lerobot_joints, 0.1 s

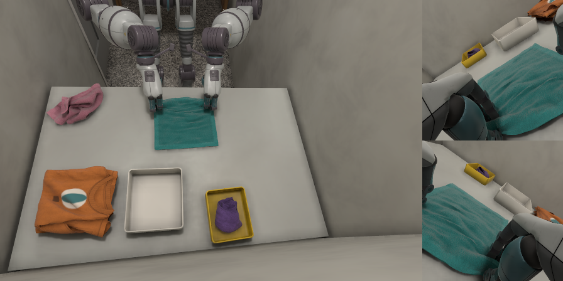R joints 7 16 -26 125 -7 -78 31, 500 -83 23, 6 1 -100, 100 0 6, 13, tips 21 40 154, 30 74 155, 6 72 155. L joints 7 24 -26 125 -2 -76 35, 505 126 22, 7 -2 -100, -100 0 -7, 17, tips 21 -37 153, 30 -74 155, 6 -74 155. Torso joints 550. Base. Camera 1035 -42 822, -40 18 -90, 14 98 13
{"right_j1.pos": 6.8, "right_j2.pos": 16.4, "right_j3.pos": -26.2, "right_j4.pos": 124.8, "right_j5.pos": -7.3, "right_j6.pos": -77.9, "right_j7.pos": 31.3, "right_grip.pos": 11, "right_thumb_x.pos": 21.2, "right_thumb_y.pos": 40.0, "right_thumb_z.pos": 153.5, "right_index_x.pos": 29.7, "right_index_y.pos": 74.2, "right_index_z.pos": 154.9, "right_middle_x.pos": 5.9, "right_middle_y.pos": 72.0, "right_middle_z.pos": 155.1, "left_j1.pos": 7.4, "left_j2.pos": 24.0, "left_j3.pos": -25.5, "left_j4.pos": 125.4, "left_j5.pos": -1.9, "left_j6.pos": -75.5, "left_j7.pos": 35.4, "left_grip.pos": 14, "left_thumb_x.pos": 21.2, "left_thumb_y.pos": -36.7, "left_thumb_z.pos": 153.3, "left_index_x.pos": 30.0, "left_index_y.pos": -74.3, "left_index_z.pos": 154.8, "left_middle_x.pos": 5.9, "left_middle_y.pos": -73.5, "left_middle_z.pos": 154.9, "t1.pos": 549.7, "forward.pos": 0.0, "left.pos": 0.0, "turn_left.pos": 0.0}

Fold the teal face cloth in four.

{"right_j1.pos": 6.9, "right_j2.pos": 16.4, "right_j3.pos": -26.2, "right_j4.pos": 124.2, "right_j5.pos": -7.4, "right_j6.pos": -77.2, "right_j7.pos": 31.4, "right_grip.pos": 2, "right_thumb_x.pos": 21.2, "right_thumb_y.pos": 45.0, "right_thumb_z.pos": 153.5, "right_index_x.pos": 29.7, "right_index_y.pos": 68.2, "right_index_z.pos": 154.9, "right_middle_x.pos": 5.9, "right_middle_y.pos": 66.0, "right_middle_z.pos": 155.1, "left_j1.pos": 7.7, "left_j2.pos": 23.9, "left_j3.pos": -25.5, "left_j4.pos": 125.0, "left_j5.pos": -1.8, "left_j6.pos": -75.3, "left_j7.pos": 35.4, "left_grip.pos": 6, "left_thumb_x.pos": 21.2, "left_thumb_y.pos": -41.7, "left_thumb_z.pos": 153.2, "left_index_x.pos": 30.0, "left_index_y.pos": -68.3, "left_index_z.pos": 154.8, "left_middle_x.pos": 5.9, "left_middle_y.pos": -67.5, "left_middle_z.pos": 154.9, "t1.pos": 549.4, "forward.pos": 0.0, "left.pos": 0.0, "turn_left.pos": 0.0}
